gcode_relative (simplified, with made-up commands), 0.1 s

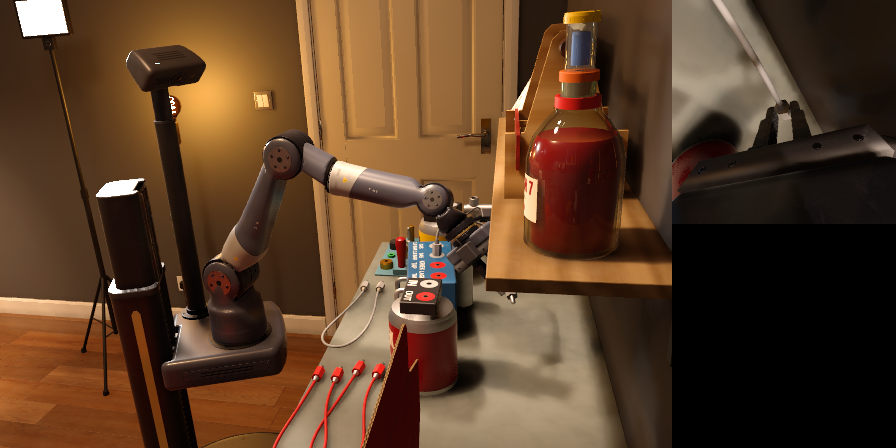R 623 -372 189, 49 -51 -71, 54 -47 70, 20. Base. Camera 171 -1407 733, 11 94 -34, 99 -14 -8

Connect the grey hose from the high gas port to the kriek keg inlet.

G91 G1 X-13.4 Y-5.2 Z12.7 A4.5 B-4.9 C-4.3 S0.0
